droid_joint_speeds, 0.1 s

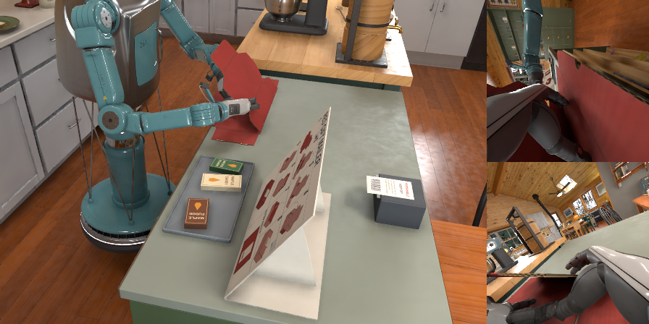R joints 23 19 -5 93 87 -60 13, 523 -115 74, -13 95 -30, 99 15 4, 74, tips 15 1 125, 21 91 126, 4 89 125. L joints 32 24 -52 114 19 -46 -44, 498 -1 15, 78 -6 -63, 2 100 -6, 96, tips 14 11 122, 21 -98 126, 4 -106 125. Torso joints 261. Base. Camera 795 -1454 739, -15 82 -56, 98 21 4

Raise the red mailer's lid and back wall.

[0.43, -0.06, -0.16, -0.26, -0.50, 0.08, 1.09, 0.24, 0.000, 0.000, 0.000, 0.000, 0.000, 0.000, 0.000, 0.000, 0.000, 0.00, 0.00, 0.00, 0.00, 0.00, 0.00, 0.00, 0.13, -0.011, 0.000, 0.000, 0.000, 0.000, 0.000, 0.000, 0.000, 0.000, 0.000, 0.000, 0.000, 0.00]
